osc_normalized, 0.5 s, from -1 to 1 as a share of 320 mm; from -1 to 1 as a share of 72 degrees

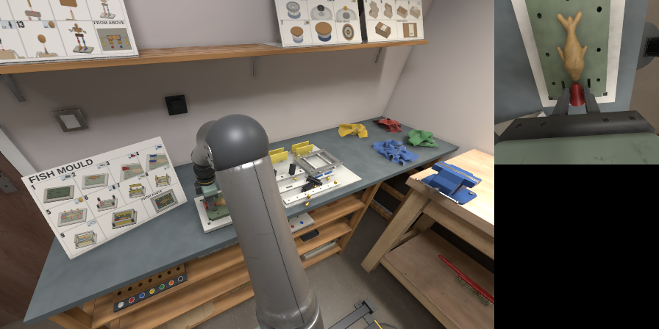R 553 30 921, 0 1 -100, -100 0 0, 26. Base. Camera 12 114 1510, 73 -33 -60, -41 -91 0

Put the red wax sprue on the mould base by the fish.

[-0.001, 0.000, -0.028, 0.000, 0.000, 0.000, 1.00, 0.000, 0.000, 0.000]
